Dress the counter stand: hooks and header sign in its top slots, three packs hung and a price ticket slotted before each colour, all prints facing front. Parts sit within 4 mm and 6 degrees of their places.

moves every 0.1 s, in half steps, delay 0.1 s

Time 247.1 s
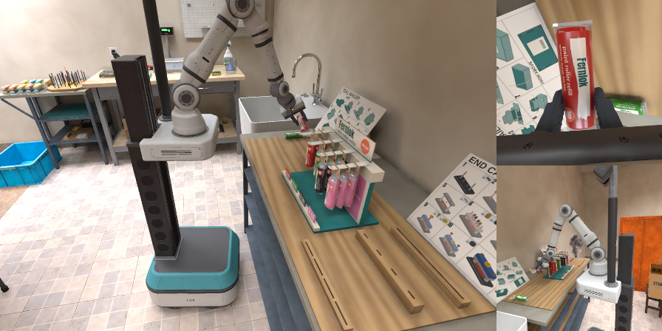C530 R564623571558577529418556514036e489495546

R469494436533518493500
R473502431532520495500
R476508426532522495500
R478508427530524496500
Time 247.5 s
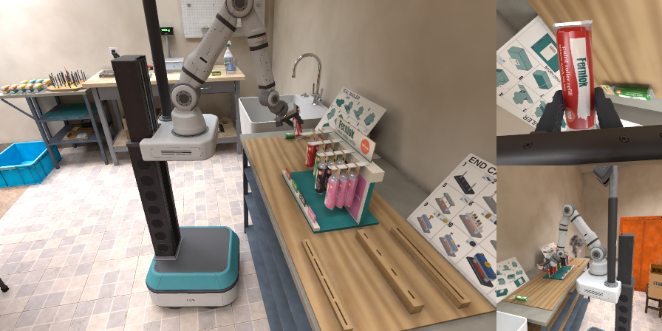C530 R557622558566565538425554538036e490495536

R480508428530524496500
R481508431530524496500
R481506431531524494500
R481506433531524494500
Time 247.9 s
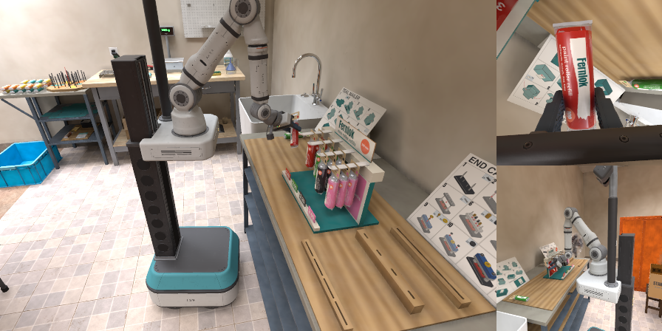C530 R553624543575553539436546561036e496500523

R480506435531524494500
R482506436531522494500
R482504436530522491500
R482504436530522491500
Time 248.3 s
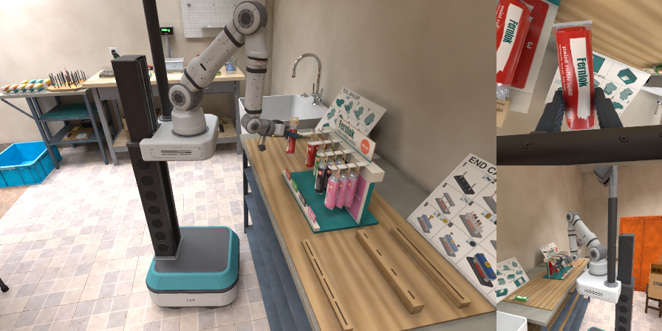C530 R549625529584541536450532580036e500507508

R482504436529524488500
R483504439529522488500
R483506439530522487500
R488504439528522486500
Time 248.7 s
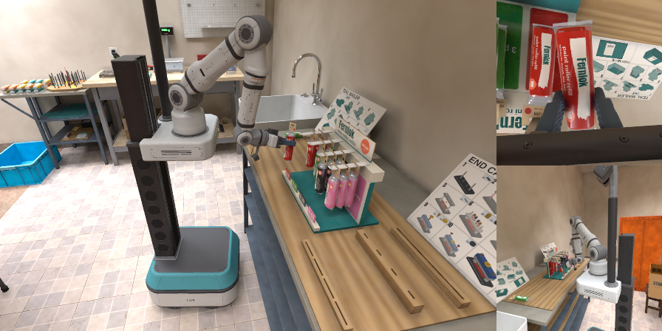C530 R545626516592527529466517593036e502517493

R496504444525520484500
R514506462518514487500
R527506478511508492500
R524504493506504497500
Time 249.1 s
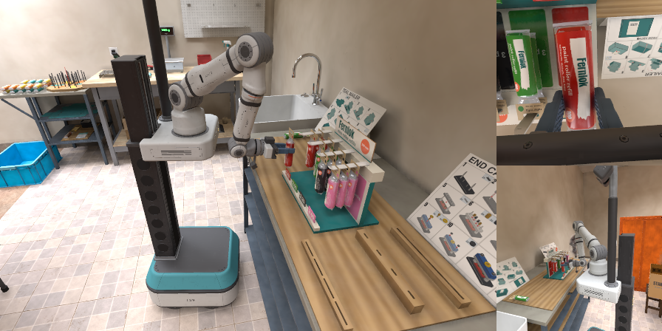C530 R544627504597513520480502598036e503528482

hold
hold
hold
R508500502
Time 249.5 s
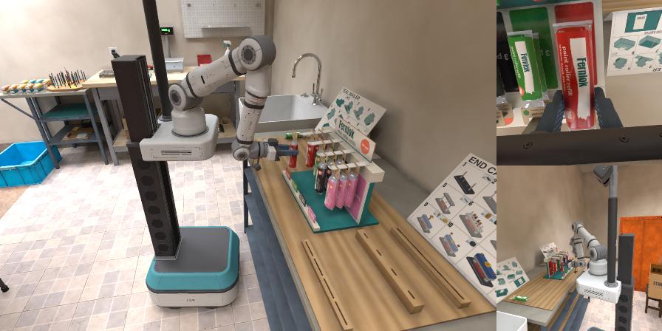C530 R547627503598511518482500598036e504530483

R516500504
R522500505
R522502505
R520504504
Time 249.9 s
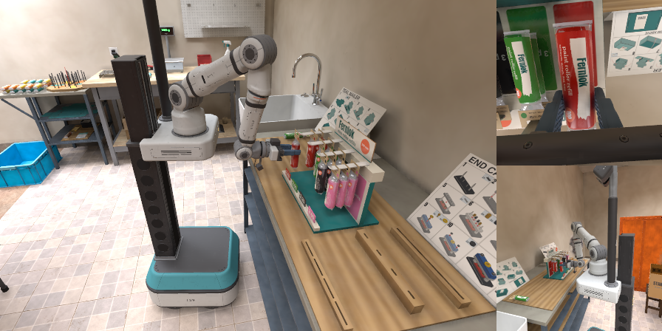C530 R550628504598511518482500598036e506529485

R519506503
R517506502
R516504504
R519502503
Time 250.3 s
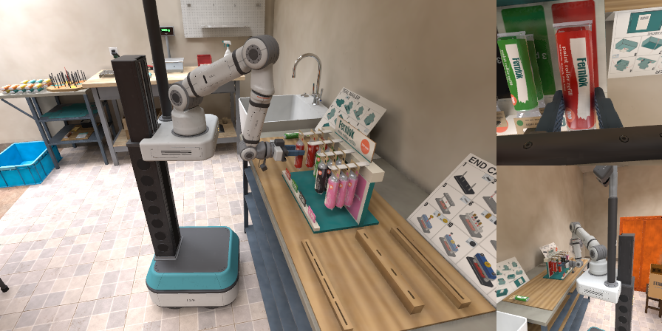C530 R554629505598511518482500598036e508530488

R520500504
R514500503
R506500501
hold
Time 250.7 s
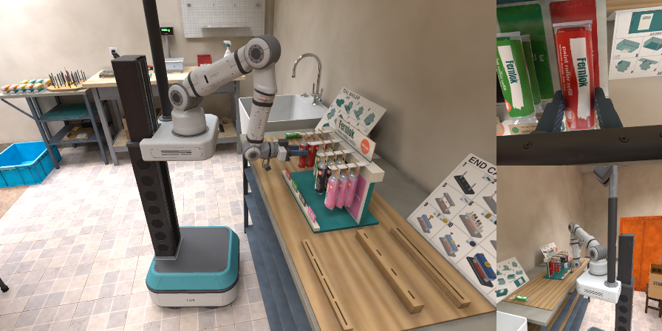C530 R558629506598511518482500598036e509530490

hold
hold
R500500500498500499518
hold
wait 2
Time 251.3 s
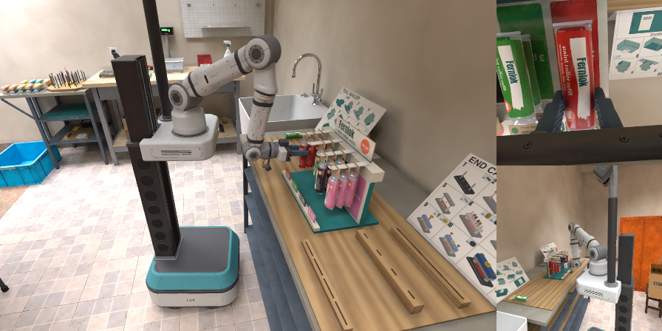C530 R558629506598511518482501598040e510530490

hold
hold
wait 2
R475498496
R453500495502500501497
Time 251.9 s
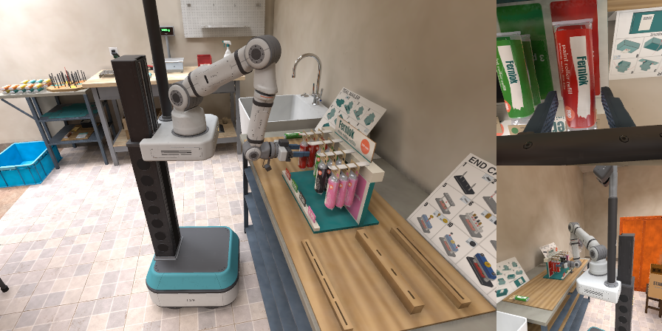C530 R558629506598511518482501598054e510530490

R437512512501496510500
R437528537500492521500
R457542563498488529500
R480554580498486533500
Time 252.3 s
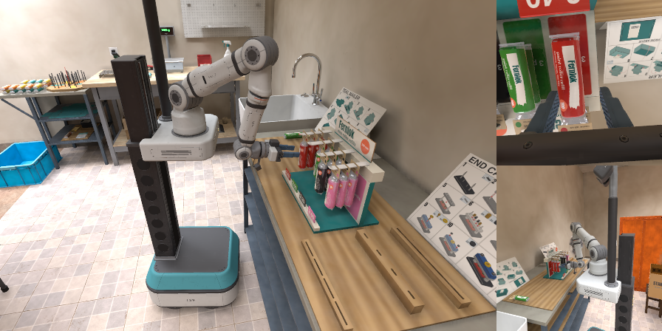C530 R547632508596517521479499598051e507530486

R491560588497484535500
R493562589495482534500
R490560590494482533500
R491560593492482532500
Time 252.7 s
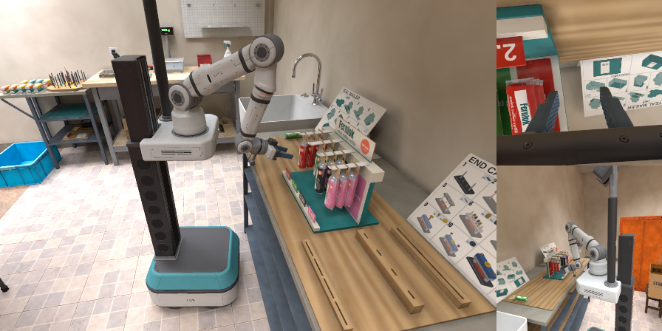C530 R544644526586540530469494595051e514530500

R493558594488480530500
R495552593484480530500
R504538590482482529500
R513522589480482528500
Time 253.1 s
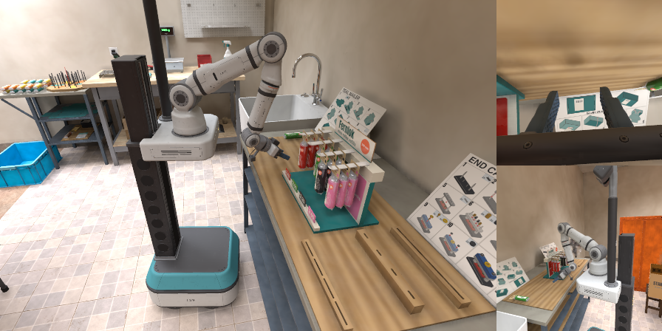C530 R542656546571561537458494590051e520529522

R524506586477486526500
R533492582474492527500
R541478581474498527500
R544470578476504528500
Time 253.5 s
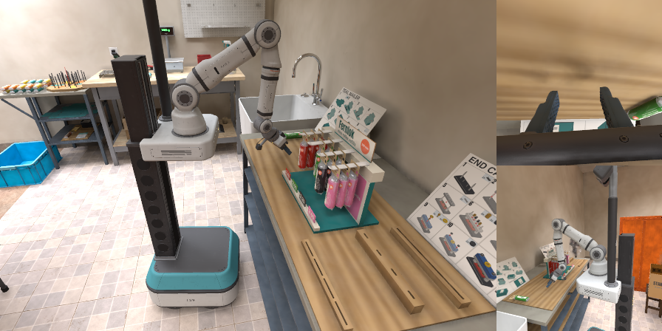C530 R547659564553578532450499587051e514519545

R545466577479510530500
R545466577484516530500
R543466576486518531500
R540470574487518532500
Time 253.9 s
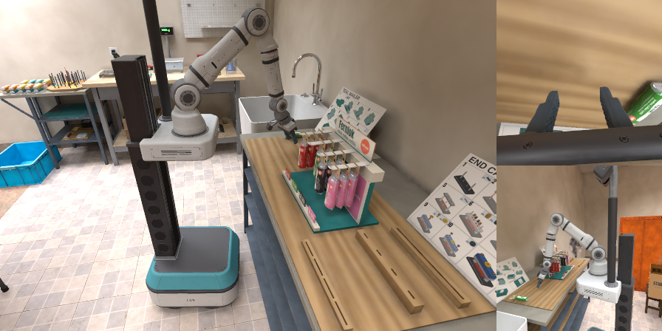C530 R557652581537591516456502590051e503511560

R535474574489518533500
R531478573491516534500
R529480572491514534500
R527482576490510535500
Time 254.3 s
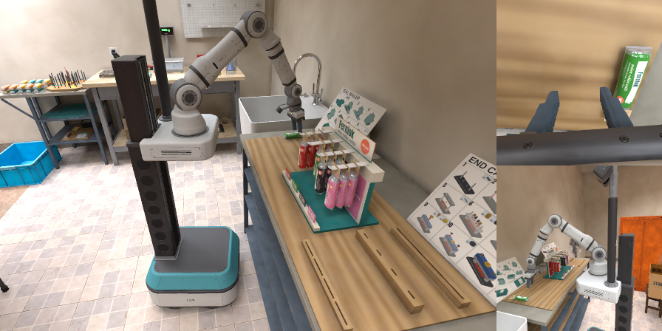C530 R565646597516599505468500595051e503515568

R526486578490506535500
R523492576489504533500
R517506557491502525500
R511518538496502516500
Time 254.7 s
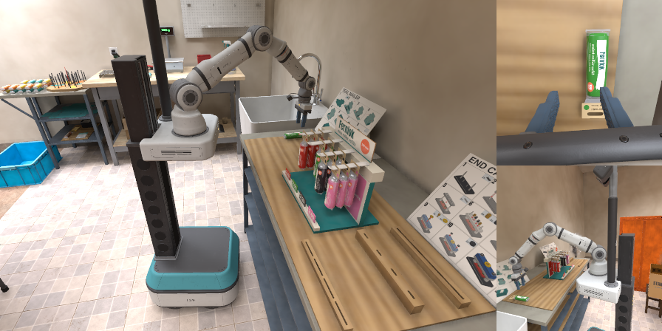C530 R571643613491600497473500596051e510530577

R507514517498500508500
hold
hold
hold
